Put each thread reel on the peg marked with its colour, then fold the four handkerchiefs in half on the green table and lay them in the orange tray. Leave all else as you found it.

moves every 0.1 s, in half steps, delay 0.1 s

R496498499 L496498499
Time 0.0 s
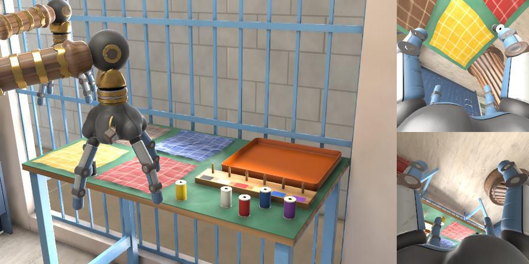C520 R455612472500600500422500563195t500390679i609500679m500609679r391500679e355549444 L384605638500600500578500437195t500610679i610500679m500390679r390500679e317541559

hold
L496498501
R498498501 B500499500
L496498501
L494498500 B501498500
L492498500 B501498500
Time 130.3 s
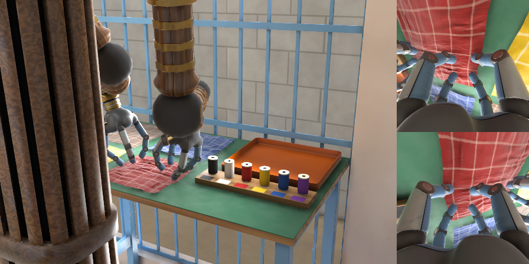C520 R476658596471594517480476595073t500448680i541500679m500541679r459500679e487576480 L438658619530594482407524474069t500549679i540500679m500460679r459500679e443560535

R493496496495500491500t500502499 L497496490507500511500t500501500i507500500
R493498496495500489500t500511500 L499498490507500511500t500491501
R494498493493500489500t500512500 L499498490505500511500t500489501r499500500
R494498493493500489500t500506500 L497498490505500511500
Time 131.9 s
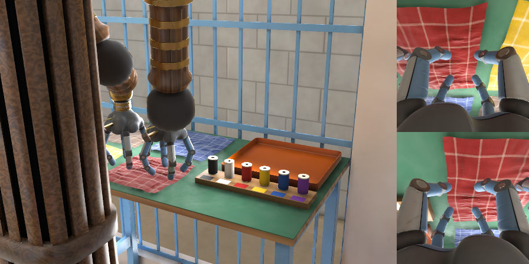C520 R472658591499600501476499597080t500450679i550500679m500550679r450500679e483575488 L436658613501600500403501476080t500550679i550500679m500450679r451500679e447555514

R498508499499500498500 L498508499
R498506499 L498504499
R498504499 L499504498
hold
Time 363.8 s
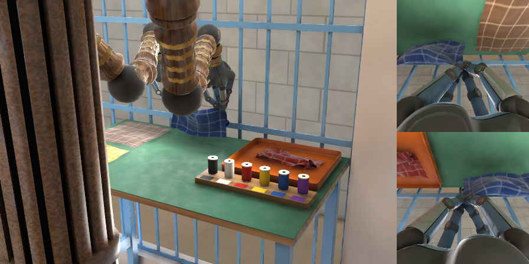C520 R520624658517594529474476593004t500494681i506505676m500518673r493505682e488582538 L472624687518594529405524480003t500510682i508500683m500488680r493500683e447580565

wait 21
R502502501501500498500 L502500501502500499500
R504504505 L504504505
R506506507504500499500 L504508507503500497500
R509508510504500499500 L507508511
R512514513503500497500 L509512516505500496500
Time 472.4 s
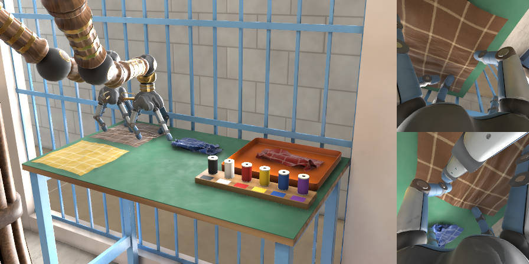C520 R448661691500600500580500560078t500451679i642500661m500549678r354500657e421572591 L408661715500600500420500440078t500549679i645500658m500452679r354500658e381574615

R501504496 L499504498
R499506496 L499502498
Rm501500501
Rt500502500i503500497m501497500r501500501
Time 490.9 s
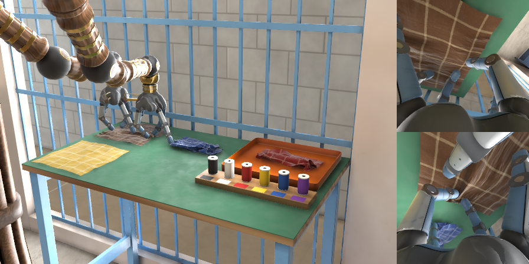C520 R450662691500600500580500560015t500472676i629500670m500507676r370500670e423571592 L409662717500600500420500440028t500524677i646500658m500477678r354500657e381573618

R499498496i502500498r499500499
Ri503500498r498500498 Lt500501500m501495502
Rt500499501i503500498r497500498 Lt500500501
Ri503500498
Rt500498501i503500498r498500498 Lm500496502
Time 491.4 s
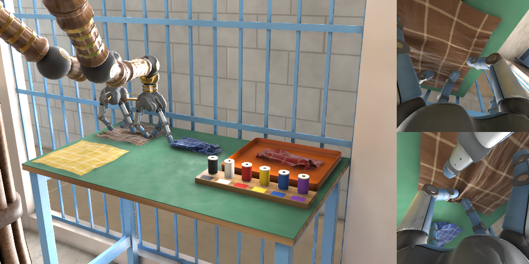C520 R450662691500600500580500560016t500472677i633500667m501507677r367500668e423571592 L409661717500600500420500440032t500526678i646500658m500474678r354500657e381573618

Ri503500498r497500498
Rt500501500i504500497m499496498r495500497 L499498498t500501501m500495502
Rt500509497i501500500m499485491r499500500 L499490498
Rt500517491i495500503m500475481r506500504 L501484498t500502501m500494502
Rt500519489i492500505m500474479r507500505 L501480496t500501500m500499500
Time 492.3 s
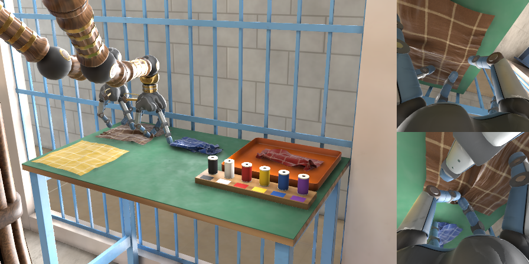C520 R450662691500600500580500560000t500479675i624500673m500497671r375500673e423571592 L409658717500600500420500440049t500535679i646500658m500466679r354500657e381573617

Ri493500504m500479483r506500503
Ri495500502r506500503
Rt500516491i497500501 L499496498m500499500
Ri498500501r504500502
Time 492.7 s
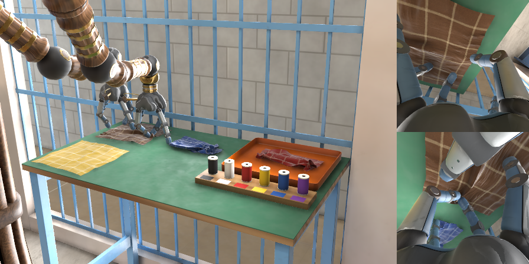C520 R450662691500600500580500560000t500479675i616500677m500496672r382500676e423571592 L409658717500600500420500440055t500537679i646500658m500463679r354500657e381573617

hold
Rm500478482
hold
R499496498r501500500
Rt500517490
hold
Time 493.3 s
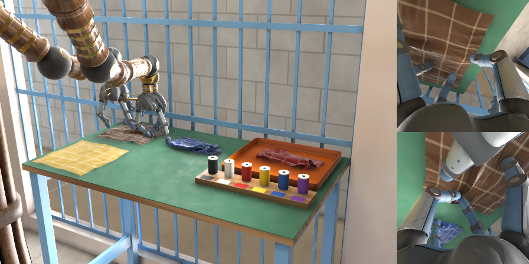C520 R450661692500600500580500560000t500478675i616500677m500496672r385500677e423571592 L409658717500600500420500440055t500537679i646500658m500462679r354500657e381573617

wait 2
R499494498
R499490498
R499486498
R499484496
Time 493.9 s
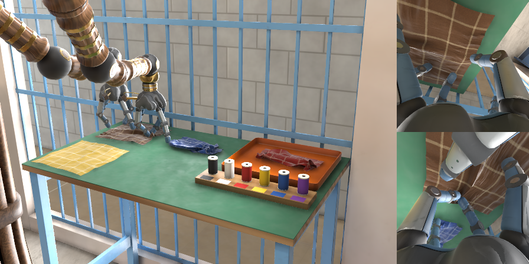C520 R450660692500600500580500560000t500478675i616500677m500496672r385500677e422571592 L409658717500600500420500440055t500537679i646500658m500462679r354500657e381573617

R499482496
R499482498
R500482500
R499482498
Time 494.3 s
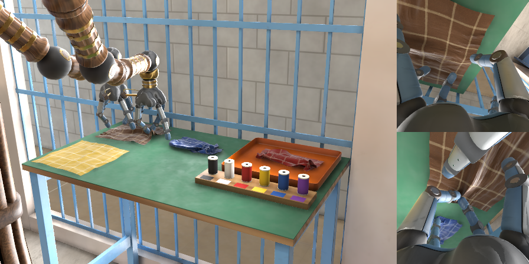C520 R450656692500600500580500560000t500478675i616500677m500496672r385500677e422572591 L409658717500600500420500440055t500537679i646500658m500462679r354500657e381573617

R499482498
R499482498
R499484498
R499490498
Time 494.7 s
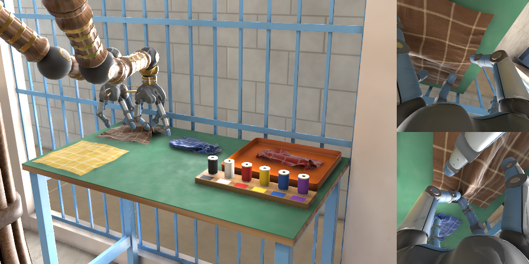C520 R450653692500600500580500560000t500478675i616500677m500496672r385500677e421572591 L409658717500600500420500440055t500537679i646500658m500462679r354500657e381573617

R499494498
hold
hold
L501502496
L501504496
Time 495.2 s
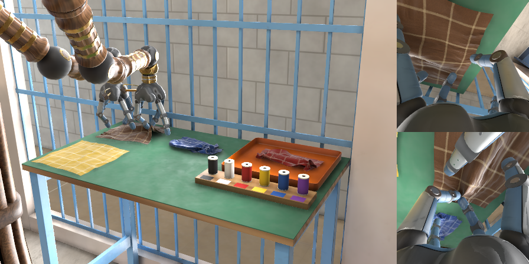C520 R450653692500600500580500560000t500478675i616500677m500496672r385500677e421572591 L409658717500600500420500440055t500537679i646500658m500462679r354500657e381573617

L503506495
L503508495
L503510495
L503510495
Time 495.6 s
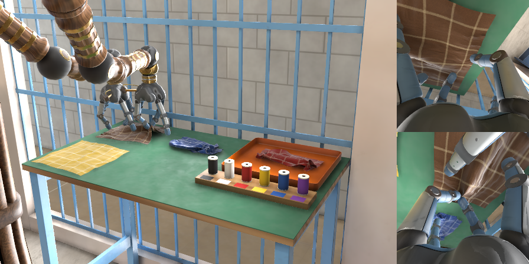C520 R450653692500600500580500560000t500478675i616500677m500496672r385500677e421572591 L410660717500600500420500440055t500537679i646500658m500462679r354500657e381573617

L503508495
L503504495
hold
L501502496t500501500
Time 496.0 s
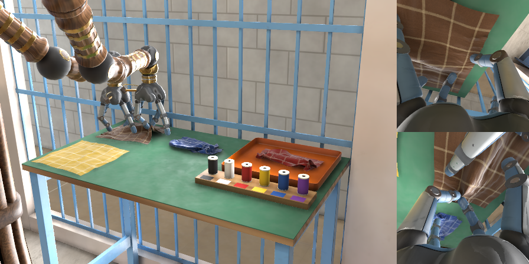C520 R450652692500600500580500560000t500478675i616500677m500496672r385500677e421572591 L410661717499600500420500440055t500537679i646500658m500463679r354500657e381573617

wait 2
Lt500498499m500503499
Lt500492497i496500504m500510496r505500504
Lt500487495i493500506m500518493r507500506
Lt500486494i492500506m500519491r508500506
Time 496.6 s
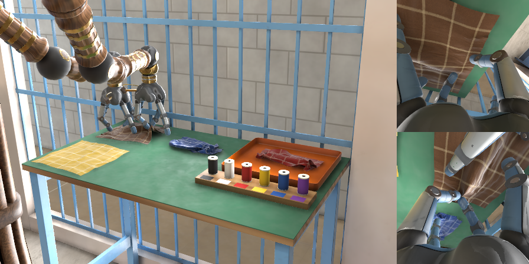C520 R450653692500600500580500560000t500478675i616500677m500496672r385500677e421572591 L411662716499600500420499440039t500530676i643500661m500472675r358500661e381573617

Lt500485493i492500506m500521489r508500506
Lt500492497i492500506m500511495r508500506
Lt500513507i509500493m500483510r491500493
Lt500514508m500479512
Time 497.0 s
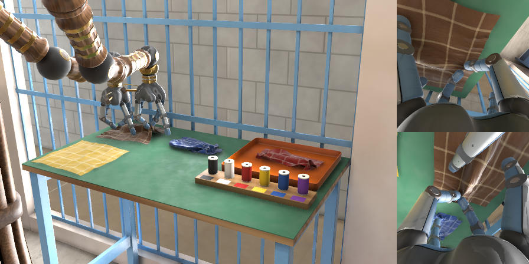C520 R450652692500600500580500560000t500478675i616500677m500496672r385500677e421572591 L411662716500600500420500440016t500521673i636500666m500485670r363500665e381574617

Lt500509505m500486508
Lt500500502m500496503
Lt500497500m500501501
Lt500497500
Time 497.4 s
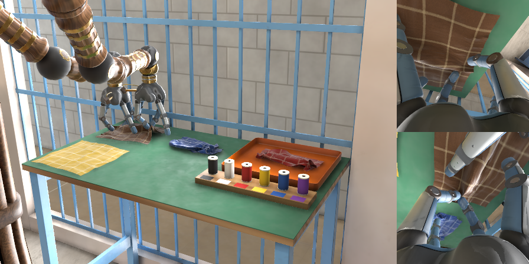C520 R450652692500600500580500560000t500478675i616500677m500496672r385500677e421572591 L411662716500600500420500440036t500527678i646500658m500471678r354500658e381573617

Lt500498501m500503501
L499500496t500494499i499500501m500507497r502500501
Lt500487494i495500504m500517491r505500504
Lt500483491i491500507m500522487r508500506
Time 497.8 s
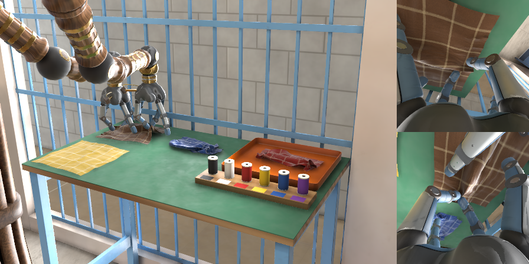C520 R450653692500600500580500560000t500478675i616500677m500496672r385500677e421572591 L411662716500600500420500440021t500520676i644500659m500479675r357500659e381574617

Lt500506503i502500498m500495504r497500498
Lt500512506
Lt500510505m500487507
Lt500496499i499500501m500504498r501500501
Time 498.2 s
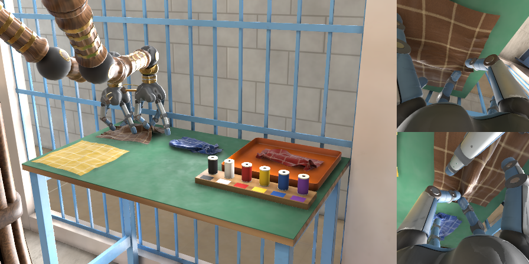C520 R450652692500600500580500560000t500478675i616500677m500496672r385500677e421572591 L411662716500600500420500440026t500524678i645500658m500477678r354500658e381574617

Lt500489496i492500506m500513493r506500505
Lm500513493r510500508
Lt500506503i504500497m500493504r498500498
hold
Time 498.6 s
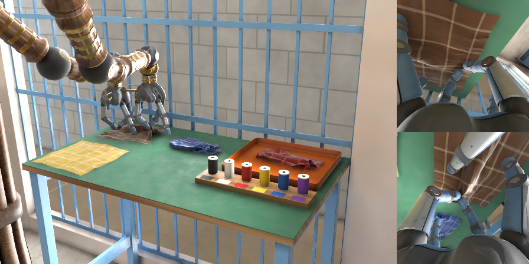C520 R450653692500600500580500560000t500478675i616500677m500496672r385500677e421572591 L411662716500600500420500440009t500516675i640500662m500487673r361500663e381574617

hold
Lt500505502
Lt500504502
Lt500501502m501500501
Lt500497501m500504501
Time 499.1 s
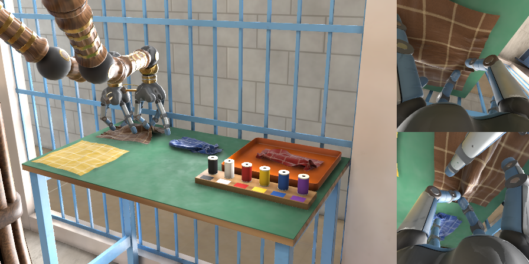C520 R450653692500600500580500560000t500478675i616500677m500496672r385500677e421572591 L411662716500600500420500440024t500521678i645500659m500477678r355500658e381573617

Lt500496501
Lt500495500m500506500
Lt500494500m500507499
Lt500495500m500507499
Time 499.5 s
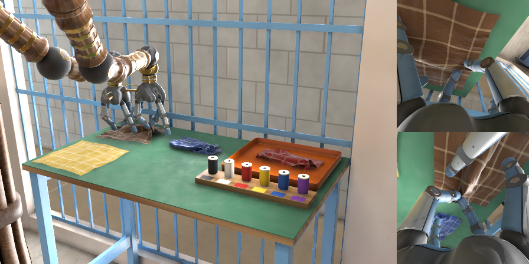C520 R450653692500600500580500560000t500478675i616500677m500496672r385500677e421571591 L411661717500600500420500440014t500515679i645500659m500481680r355500658e381573617

Lt500495500m500508499
Lt500494500m500507499
Lt500494500m500508499
Lt500494500m500508499
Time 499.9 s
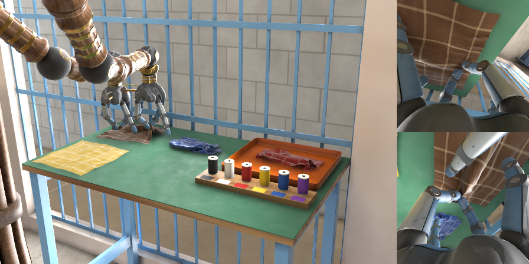C520 R450652692500600500580500560000t500478675i616500677m500496672r385500677e421572591 L411661717500600500420500440003t500509680i645500659m500486680r355500658e381574617

Lt500493501m500508499
Lt500494500m500510500
Lt500493497i501500499m500512497
Lt500481490i498500501m500524484r504500503
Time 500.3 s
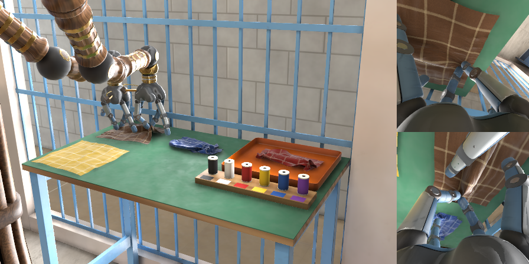C520 R450652692500600500580500560000t500478675i616500677m500496672r385500677e421571592 L411660716500600501420501440000t500509683i645500659m499489684r355500658e381573617

Lt500469483i495500504m501536472r508500506
Lt500465479i492500506m500542465r508500506
Li493500505r508500506
Li496500503r508500506
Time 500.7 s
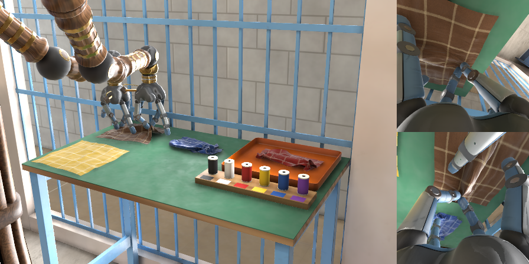C520 R450652692500600500580500560000t500478675i616500677m500496672r385500677e421571592 L411660716500600500420500440000t500504681i631500669m500486683r363500665e381573617

Li499500501r508500505
Lr508500505
Li501500499r508500505
Lr508500505
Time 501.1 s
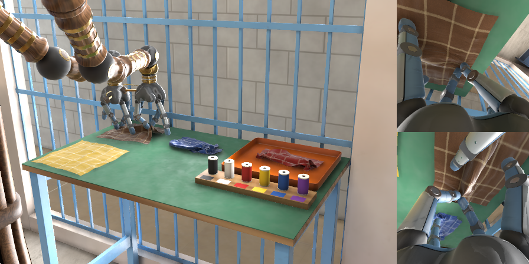C520 R450652692500600500580500560000t500478675i616500677m500496672r385500677e421571592 L411660716500600500420500440000t500504681i630500671m500486683r373500671e381573617

Li499500500r509500505
Li497500502r508500504
L499506498i495500503r506500503
Li495500503
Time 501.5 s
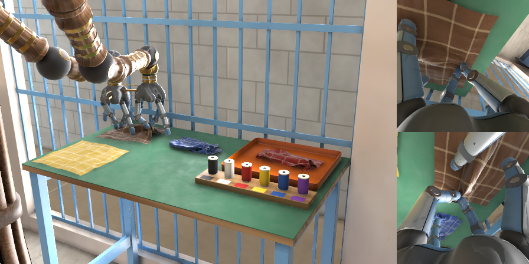C520 R450652692500600500580500560000t500478675i616500677m500496672r385500677e421571592 L411660716500600500420500440000t500504681i627500672m500486683r383500676e381573617

Li497500501r502500501
Li498500501
Li497500501
Li496500502
hold
Li496500502
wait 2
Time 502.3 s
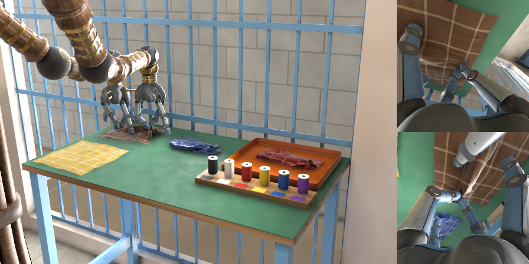C520 R450652692500600500580500560000t500478675i616500677m500496672r385500677e421571592 L411660716500600500420500440000t500504681i618500677m500486683r384500677e381573617

R499496498 L499504498i498500500
R500496500 L499500498
R500496500 L499494498i499500500
R502492499 L499486498
R502490499 L499480498
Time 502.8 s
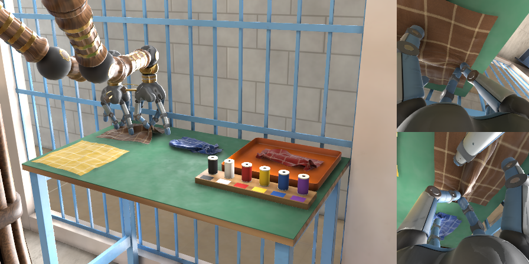C520 R450652693500600500580500560000t500478675i616500677m500496672r385500677e421571592 L411660716500600500420500440000t500504681i616500677m500486683r384500677e381573617

R500490500 L501476498
R500490500 L501474498
R502490499 L500476500
R502490499502500499500 L500476500502500499500
